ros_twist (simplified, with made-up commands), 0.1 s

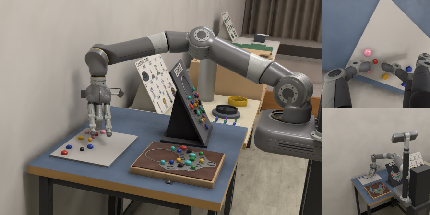R 766 106 875, -7 12 -99, -49 86 14, 26, tips 0 -26 158, 30 117 163, 0 23 160, -30 124 157. Camera 74 1777 1525, 24 -93 -29, -96 -28 8

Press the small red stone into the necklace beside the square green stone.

twist: {linear: {x: 0.000, y: 0.000, z: 0.000}, angular: {x: 0.00, y: 0.00, z: 0.00}}
gripper: {position: 0.026}
thumb: {thumb_x: 0.000, thumb_y: 0.000, thumb_z: 0.000}
index: {index_x: 0.000, index_y: 0.000, index_z: 0.000}
middle: {middle_x: 0.000, middle_y: 0.000, middle_z: 0.000}
ring: {ring_x: 0.000, ring_y: 0.000, ring_z: 0.000}
